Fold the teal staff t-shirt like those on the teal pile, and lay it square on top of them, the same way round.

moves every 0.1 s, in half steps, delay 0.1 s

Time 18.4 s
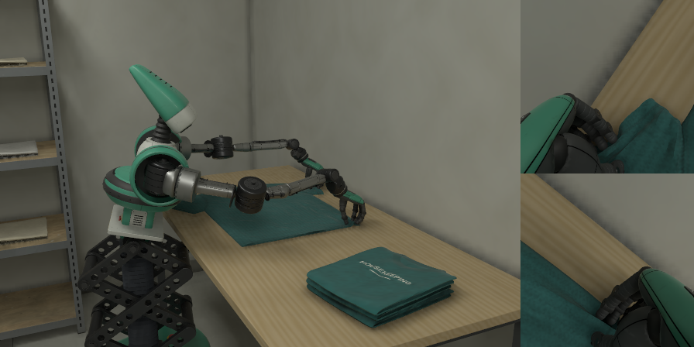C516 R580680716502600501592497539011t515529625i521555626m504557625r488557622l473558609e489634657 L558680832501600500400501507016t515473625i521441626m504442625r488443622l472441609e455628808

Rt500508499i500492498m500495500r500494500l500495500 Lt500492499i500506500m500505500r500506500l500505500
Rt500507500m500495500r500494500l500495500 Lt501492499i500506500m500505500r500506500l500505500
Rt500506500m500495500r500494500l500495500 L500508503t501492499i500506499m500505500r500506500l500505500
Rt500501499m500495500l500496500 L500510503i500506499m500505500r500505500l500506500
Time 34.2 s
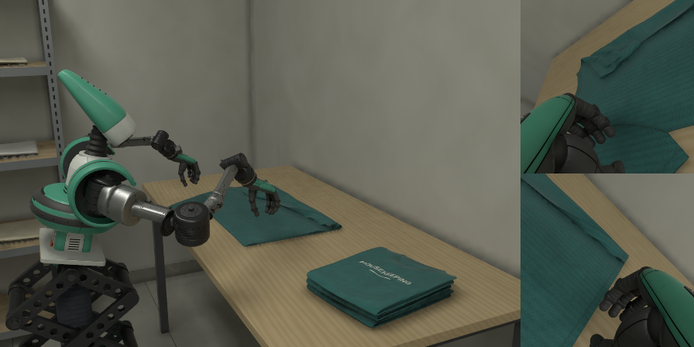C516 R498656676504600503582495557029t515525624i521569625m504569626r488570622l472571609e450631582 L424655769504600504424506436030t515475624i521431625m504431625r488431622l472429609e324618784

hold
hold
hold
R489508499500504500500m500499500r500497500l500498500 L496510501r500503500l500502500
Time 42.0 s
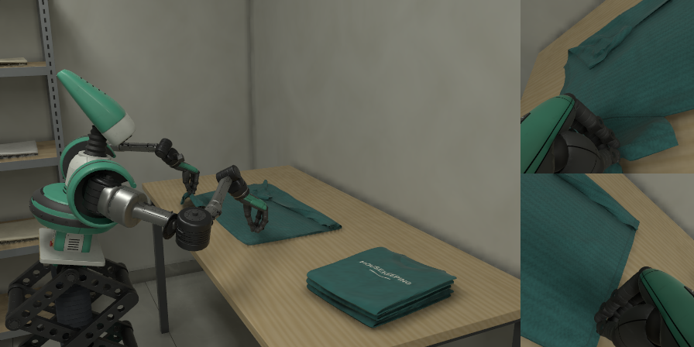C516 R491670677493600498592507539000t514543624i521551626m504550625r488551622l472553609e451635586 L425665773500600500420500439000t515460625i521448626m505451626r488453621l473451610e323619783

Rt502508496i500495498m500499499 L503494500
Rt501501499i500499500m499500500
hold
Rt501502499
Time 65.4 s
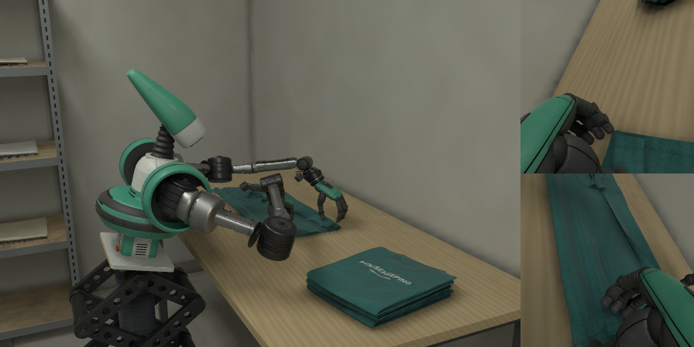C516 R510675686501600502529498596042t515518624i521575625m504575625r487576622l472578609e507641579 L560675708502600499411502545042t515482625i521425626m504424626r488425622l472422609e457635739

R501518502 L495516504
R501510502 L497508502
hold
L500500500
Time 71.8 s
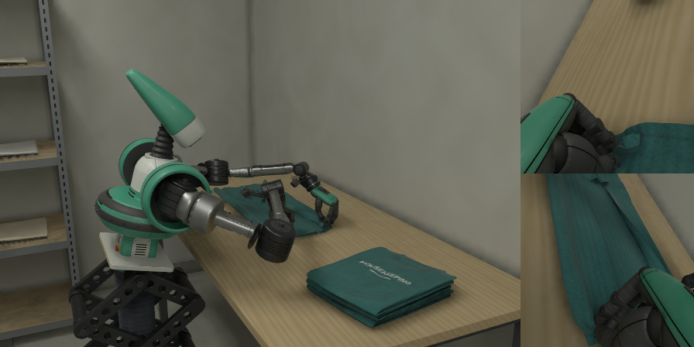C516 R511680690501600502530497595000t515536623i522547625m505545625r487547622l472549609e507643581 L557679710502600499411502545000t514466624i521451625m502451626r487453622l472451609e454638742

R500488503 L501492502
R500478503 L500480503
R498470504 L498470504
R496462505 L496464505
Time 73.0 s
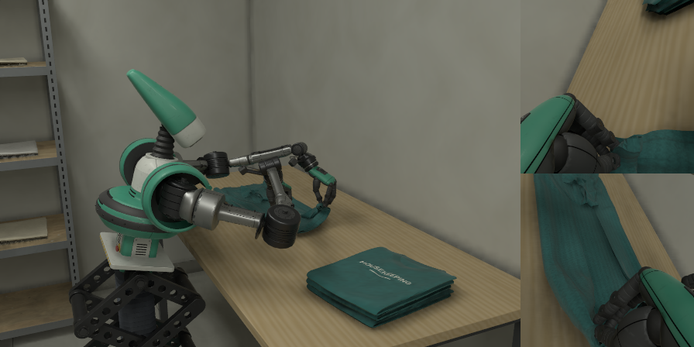C516 R509660695501600502530498595000t515536623i522548625m505546625r487547622l472549609e511635590 L555661716501600499411501546000t514466624i521451625m502451627r487453622l472451609e454631745

R493482511 L494480512
R496490505
R498496501
hold
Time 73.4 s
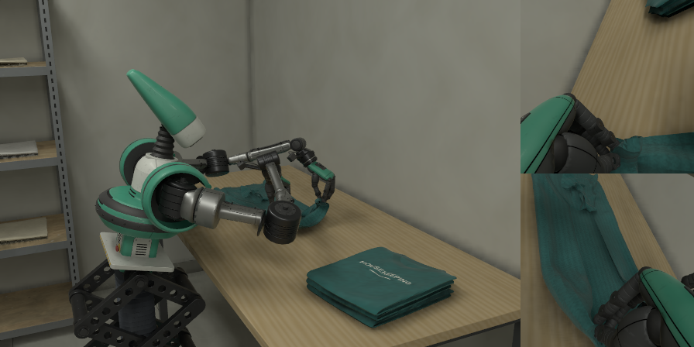C516 R508658696501600502530498595000t515536623i522548625m505546625r487547622l472549609e511634592 L554658717501600499411501546000t514466624i521451625m502451627r487453622l472451609e453630746

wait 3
R496488505 L498488504
R495478509 L496476508
R493468513 L493464513500498497500
R491464517498500501500 L489460516
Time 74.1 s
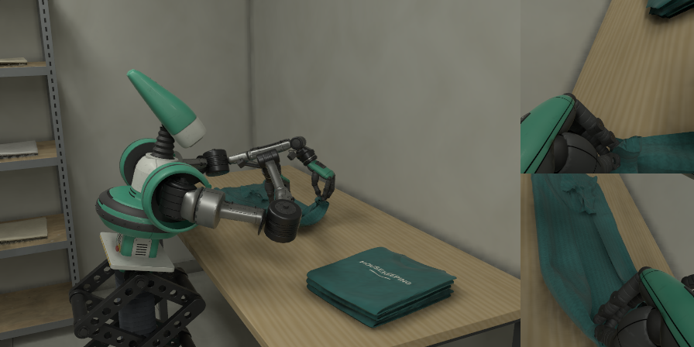C516 R508655698501600502530498595000t515536623i522548625m505546625r487547622l472549609e512632594 L553655718501600499411501546000t514466624i521451625m502451627r487453622l472451609e453628747

R487454523 L489454521e493476513
R487452525 L488452524
R486450528 L486450528
R486452528 L485452527
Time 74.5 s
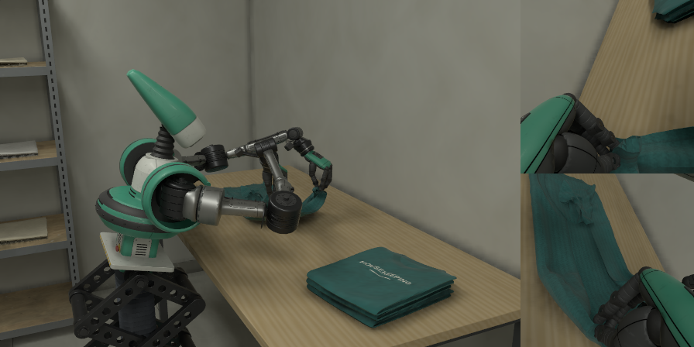C516 R505646702500600501530499596000t515536623i522548625m505546625r487547622l472549609e513627602 L551646723502600499411502545000t514466624i521451625m502451627r487453622l472451609e451624749

R485458527 L486456528
R487464525 L487464525
R489470521 L489470521
R491476517 L491476517
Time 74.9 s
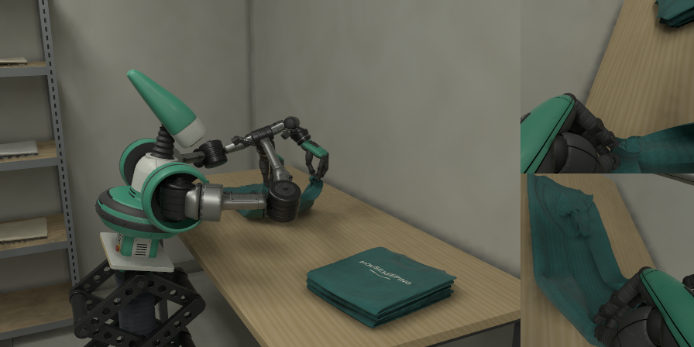C516 R503637708500600501530499596000t515536623i522548625m505546625r487547622l472549609e512622609 L549637728502600499411502545000t514466624i521451625m502451627r487453622l472451609e450620751

R495486509 L496486511
R498494504 L498494504
hold
hold
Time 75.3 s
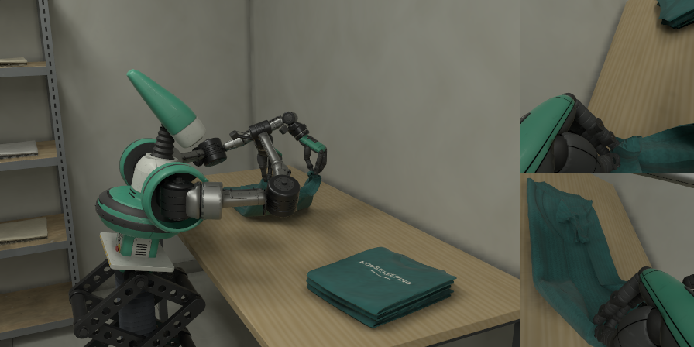C516 R502635710500600501530499596000t515536623i522548625m505546625r487547622l472549609e512621610 L548635730502600499411502545000t514466624i521451625m502451627r487453622l472451609e450619751

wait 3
B500501500
B500506500
B500514500
B500523500
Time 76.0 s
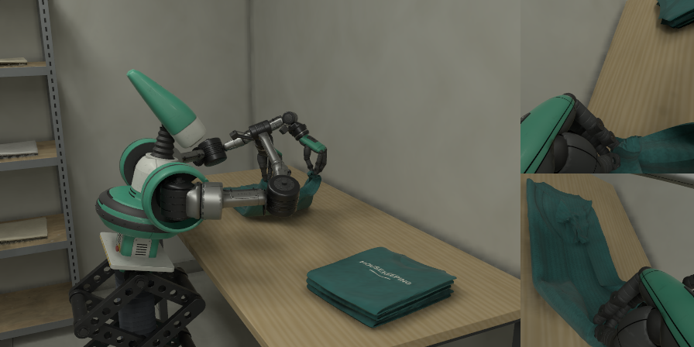C516 R502635711500600502530498596000t515536623i522548625m505546625r487547622l472549609e511621613 L547635731502600500411502545000t514466624i521451625m502451627r487453622l472451609e449619753

B500532500
B500541499
B500548499
B500553499
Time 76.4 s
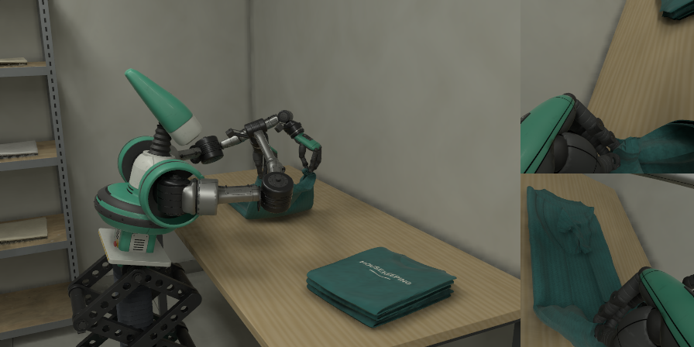C516 R496635724500600502530498595000t515536623i522548625m505546625r487547622l472549609e505621627 L542635744502600500411502546000t514466624i521451625m502451627r487453622l472451609e443619768

B500558500
B500563500
B500566499
B500568499
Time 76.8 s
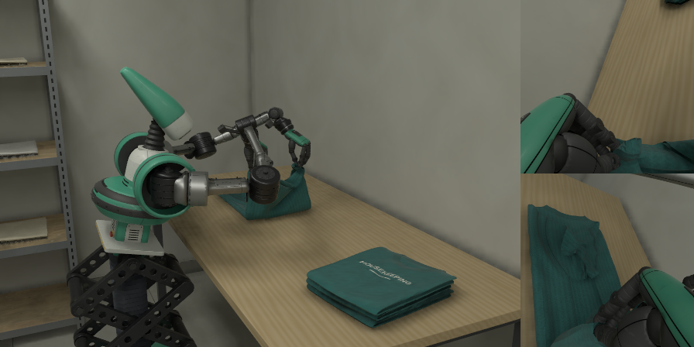C516 R487635747500600502530498595000t515536623i522548625m505546625r487547622l472549609e495621651 L532635767502600499411502546000t514466624i521451625m502451627r487453622l472451609e433619791

B500568499
B500567500
B500565500
B500562500
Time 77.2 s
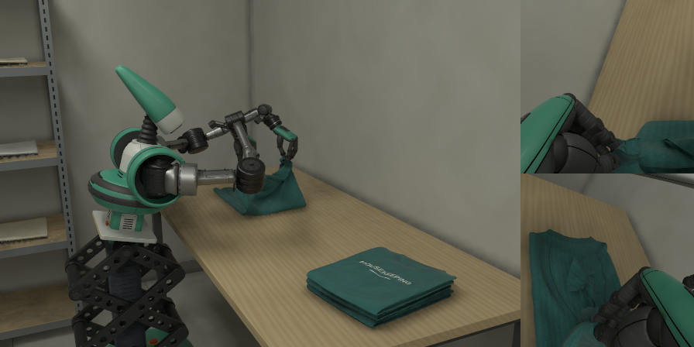C516 R476635773500600501530498595000t515536623i522548625m505546625r487547622l472549609e484621676 L522635793502600499411502546000t514466624i521451625m502451627r487453622l472451609e423620817

B500557499
B500551499
B500544500
B500537500
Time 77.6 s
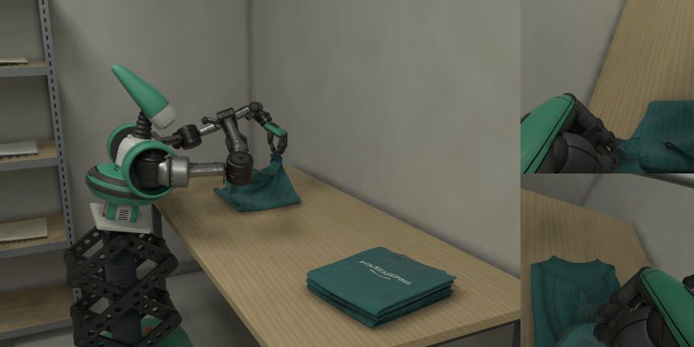C516 R467635794500600501530499595000t515537623i522548625m505546625r487547622l472549609e476621696 L513635814502600499411502546000t514466624i521451625m502451627r487453622l472451609e414620837

B500529500
B500520500
B500511500
hold
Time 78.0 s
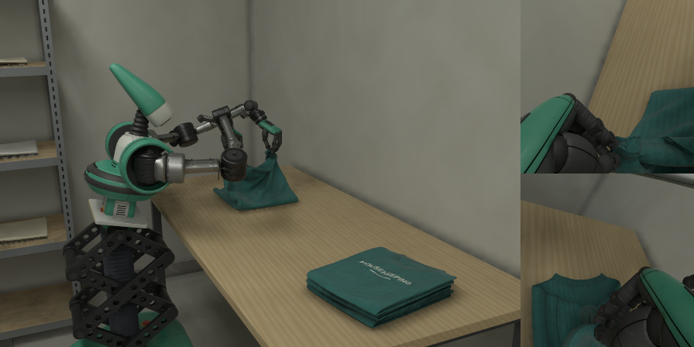C516 R463635805500600501530499595000t515537623i522548625m505546625r487547622l472549609e472621705 L508635825502600499411502546000t514466624i521451625m502451627r487453622l472451609e411620846

hold
hold
hold
hold
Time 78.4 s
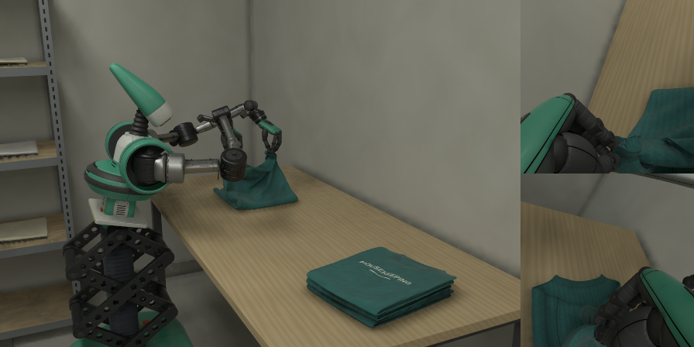C516 R463635804500600502530498595000t515536623i522548625m505546625r487547622l472549609e472621705 L509635824502600499411502546000t514466624i521451625m502451627r487453622l472451609e411620846

hold
hold
hold
hold
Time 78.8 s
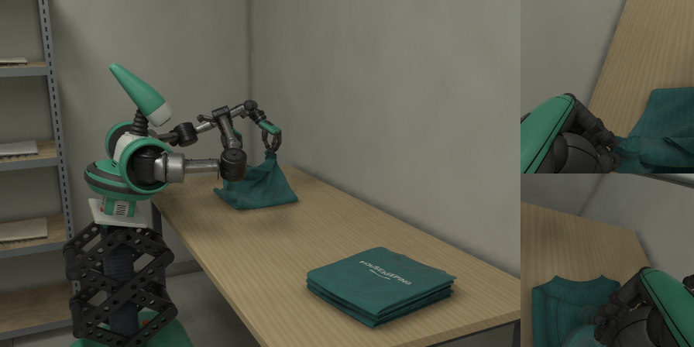C516 R463635804500600502530498595000t515536623i522548625m505546625r487547622l472549609e472621705 L509635824502600499411502546000t514466624i521451625m502451627r487453622l472451609e411620846

R494506505 L498506507
R489512509 L496512511
R486518511 L495518516
R486518511 L495518516
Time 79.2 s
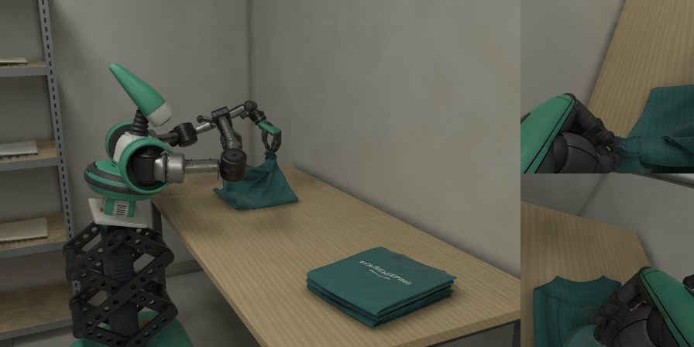C516 R462637805500600502530498595000t515536623i522548625m505546625r487547622l472549609e472622706 L508637826502600499411502546000t514466624i521451625m502451627r487453622l472451609e410621847

R485522514 L495520516
R484524515 L495522519
R482526516 L494528522
R481528518 L493530523
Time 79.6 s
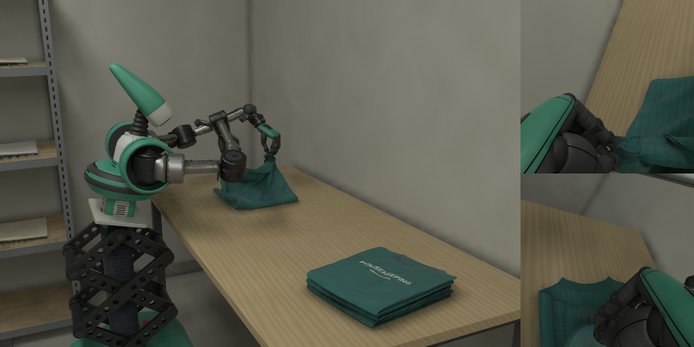C516 R458641808500600502530498595000t515536623i522548625m505546625r487547622l472549609e472624708 L507642830502600499411502546000t514466624i521451625m502451627r487453622l472451609e408624848

R482532519 L492532522
R482536519 L490536523
R482540519502498499500 L491538525
R483540521 L491540525
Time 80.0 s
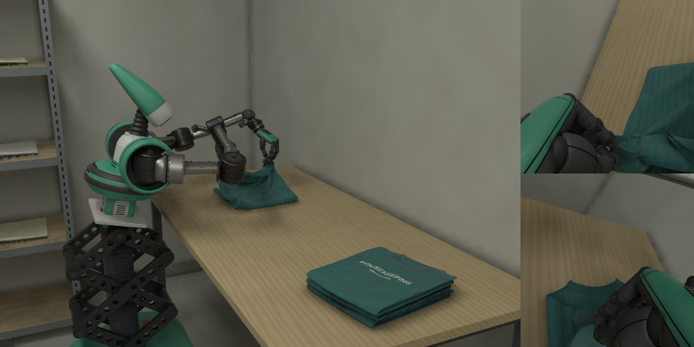C516 R455649812500600502530499595000t515537623i522548625m505546625r487547622l472549609e471627711 L506649834502600499411502546000t514466624i521451625m502451627r487453622l472451609e405628851

R483542521 L491540525
R486542521 L492542522
R486542518 L492542522
R488540517 L492542519
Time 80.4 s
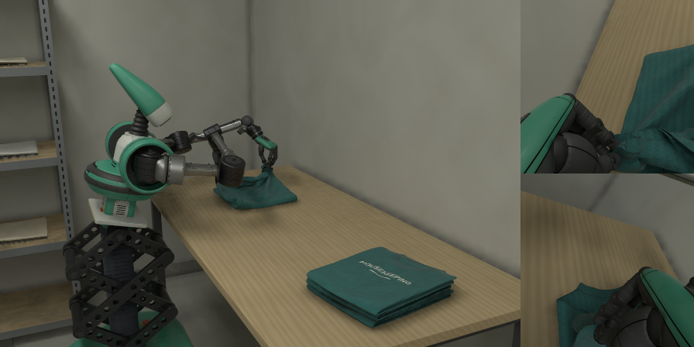C516 R452657817501600502529498596000t515537623i522548625m505546625r487547622l472549609e469630714 L504658839502600499411502546000t514466624i521451625m502451627r487453622l472451609e402632852

R489540516 L492540516
R491536515 L494536512
R493534511 L495532509e491506505
R493532508e493520508 L496530508
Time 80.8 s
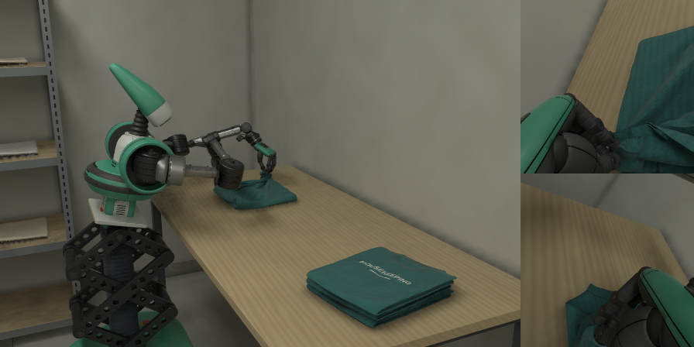C516 R450666820501600502529498596000t515536623i522548625m505546625r487547622l472549609e468633716 L503666843502600499411502546000t514466624i521451625m502451627r487453622l472451609e400635853

R495528506 L496528508
R496526505 L496528505
R498522504 L498522504
R498520504 L498520504
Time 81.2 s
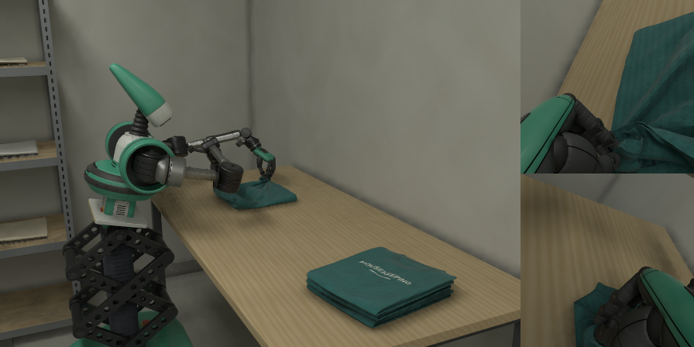C516 R449672821501600502529498596000t515536623i522548625m505546625r487547622l472549609e467636717 L502672844502600499411502546000t514466624i521451625m502451627r487453622l472451609e399637853

R497512502
hold
R500500500
hold
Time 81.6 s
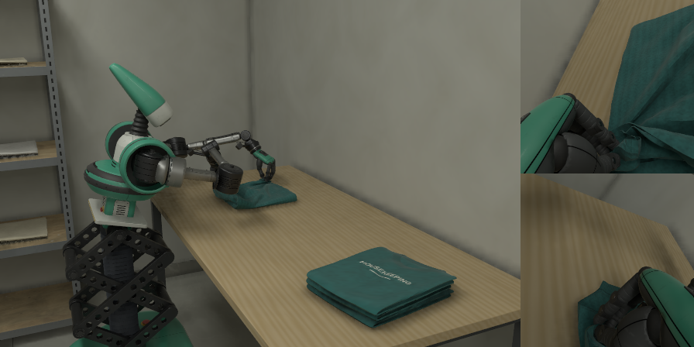C516 R448674822501600502529498596000t514536623i522548625m505546625r487547622l472549609e467637717 L502674844502600499411502546000t514466624i521451625m502451627r487453622l472451609e398637853

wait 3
R500494500 L500494497
R502486499 L501486494
R502482499 L501480492
R500480497 L501478492500498500500
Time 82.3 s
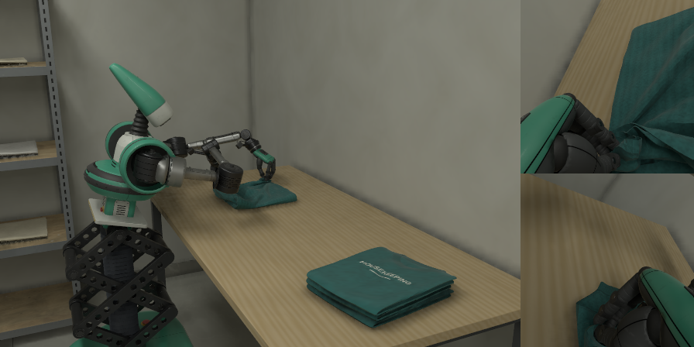C516 R449672822501600502529498596000t514536623i522548625m505546625r487547622l472549609e467636717 L502672844502600499411502546000t514466624i521451625m502451627r487453622l472451609e399637853

R502480496498500501500 L503476490
R504476495 L503474488
R504474495 L503470485
R502470493 L505468484
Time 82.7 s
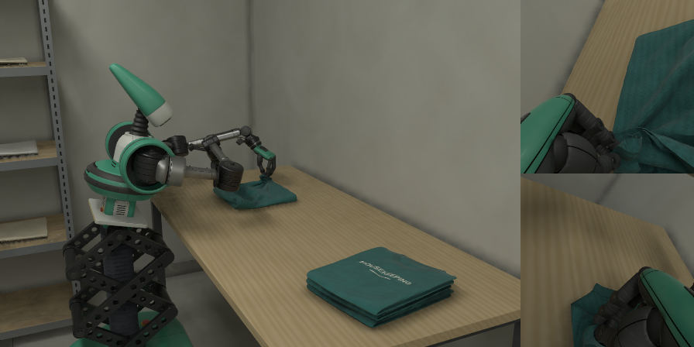C516 R449667821500600501529499596000t514537623i522548625m505546625r487547622l472549609e468634717 L503666841502600499411502545000t514466624i521451625m502451627r487453622l472451609e400635853

R504466489 L507462479
R506458485 L509456475
R510448477 L513448467
R514442472 L515440461
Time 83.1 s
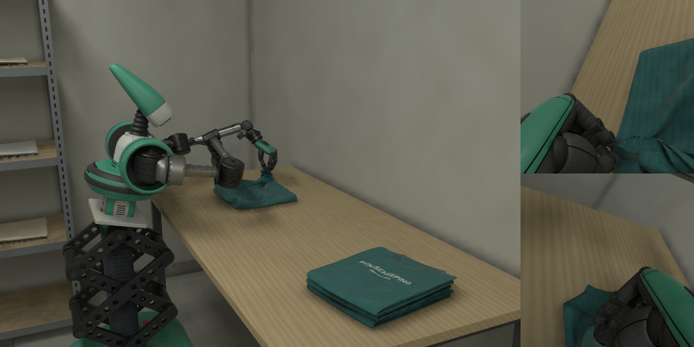C516 R451659818500600502529498596000t515537623i522548625m505546625r487547622l472549609e469630715 L505658836502600499411502545000t514466624i521451625m502451627r487453622l472451609e403632852

R515440468 L515440458
R514444469e506482482 L514444459e525466483
R510460477 L511462471
R504482489 L506480485
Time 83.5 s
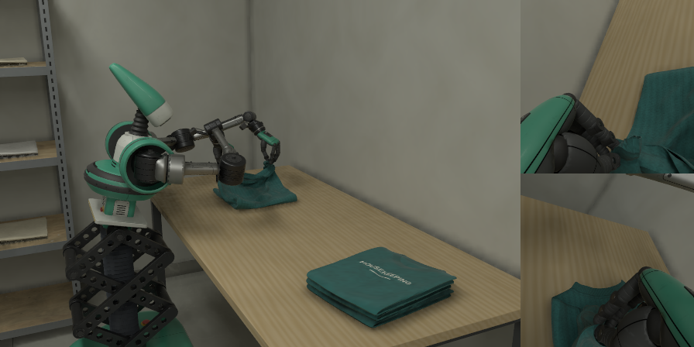C516 R454648812500600502529498596000t515537623i522548625m505546625r487547622l472549609e471626711 L508646828502600499411502545000t514466624i521451625m502451627r487453622l472451609e408625848

R498508504 L498510501
R494524518 L493528513
R487540525 L490544523
R485548527 L490548526
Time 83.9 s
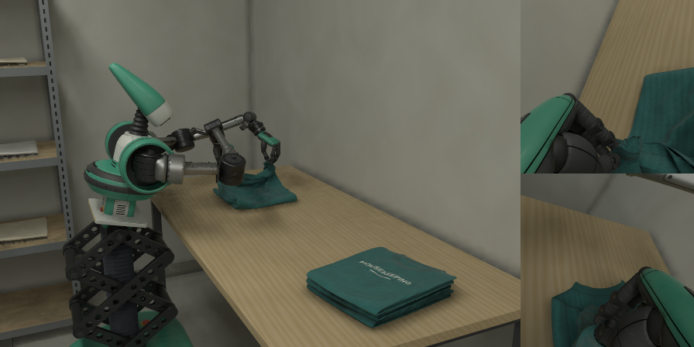C516 R452652814500600501529499596000t515537623i522548625m505546625r487547622l472549609e470628713 L507651830502600499411502545000t514466624i521451625m502451627r487453622l472451609e406628850

R487548525 L490550523
R489546521 L490548520
R491540517 L492542516
R493536513 L493536513
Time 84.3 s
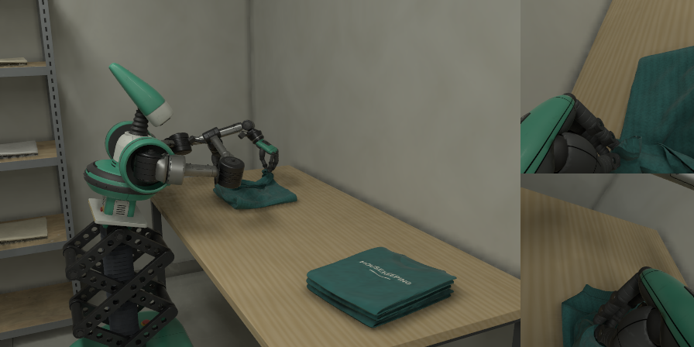C516 R450662819500600501529499596000t515537623i522548625m505546625r487547622l472549609e468631716 L505662835502600499411502545000t514466624i521451625m502451627r487453622l472451609e403633851

R493532511 L496530511
R493530508 L495530509
R495526506 L496526508
R496524505 L498526507
